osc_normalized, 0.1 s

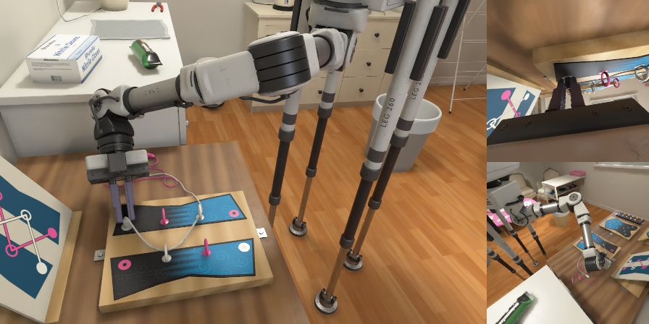R 806 -81 40, 39 65 -66, -87 50 -2, 11. Base. Camera 1027 369 505, -64 -50 -58, -65 76 6

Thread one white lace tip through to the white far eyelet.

[0.000, 0.000, 0.006, 0.000, 0.000, 0.000, 0.99, 0.000, 0.000, 0.000]
